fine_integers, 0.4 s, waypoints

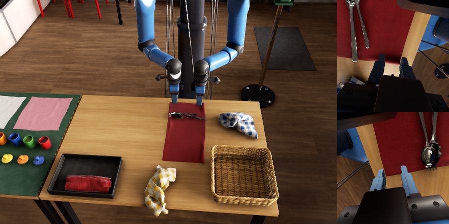R 289 -68 50, 0 0 -100, 100 0 0, 35. L 290 66 49, 0 0 -100, -100 0 0, 34. Base. Camera 1458 51 1156, -69 -9 -72, -10 99 -3
28915,-6804,5047,-22184,-22225,-70,3450,29043,6612,4884,-22223,22198,44,3361,0,0,0

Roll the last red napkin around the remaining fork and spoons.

28753,-6821,1463,-22221,-22264,63,3450,28846,6765,1362,-22229,22201,38,3361,3,6,2
